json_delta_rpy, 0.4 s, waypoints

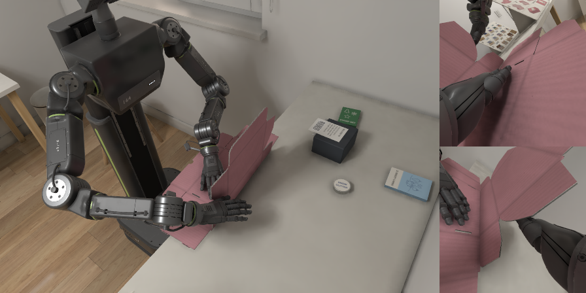R 594 -179 861, 10 18 -98, 52 83 21, 25, tips 48 86 62, 22 120 82, 4 129 85, -15 122 82, -34 103 71. L 445 -49 766, 20 -18 -96, -69 67 -27, 26, tips 46 -87 62, 23 -121 81, 4 -130 84, -15 -122 82, -33 -103 71. Base. Camera 954 -533 1665, -48 52 -71, 79 61 -9

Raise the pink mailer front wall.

{"right": {"position": {"x": 40.5, "y": -77.2, "z": -26.2}, "rotation": {"roll": -0.3, "pitch": -0.4, "yaw": -0.2}, "grip": 0.30, "thumb": {"thumb_x": -1.0, "thumb_y": 1.0, "thumb_z": 0.0}, "index": {"index_x": 0.1, "index_y": 0.0, "index_z": 0.0}, "middle": {"middle_x": -0.1, "middle_y": 0.0, "middle_z": 0.0}, "ring": {"ring_x": -0.3, "ring_y": -0.5, "ring_z": 0.5}, "little": {"little_x": -0.2, "little_y": 0.4, "little_z": -0.2}}, "left": {"position": {"x": -3.6, "y": 2.5, "z": -14.7}, "rotation": {"roll": 2.7, "pitch": 3.1, "yaw": -0.3}, "grip": 0.13, "thumb": {"thumb_x": 0.5, "thumb_y": -0.2, "thumb_z": 0.1}, "index": {"index_x": -0.4, "index_y": 14.3, "index_z": 12.7}, "middle": {"middle_x": 3.1, "middle_y": 14.3, "middle_z": 13.3}, "ring": {"ring_x": 2.0, "ring_y": 12.5, "ring_z": 11.3}}}
